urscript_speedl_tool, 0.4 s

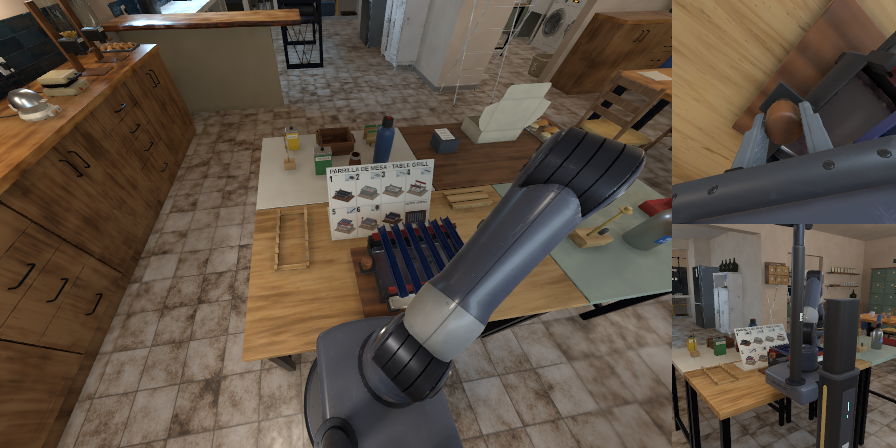R 487 650 406, 0 100 0, -42 0 -91, 34. Base. Head -8 52. Camera 793, 0 79 61, 100 0 0

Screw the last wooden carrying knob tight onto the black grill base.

speedl(in_tool([0.000, 0.000, 0.003, 0.00, 0.02, 2.05]), a=5)
rq_move(253)
set_base([0.000, 0.000, 0.000])
set_head([0.00, 0.00])
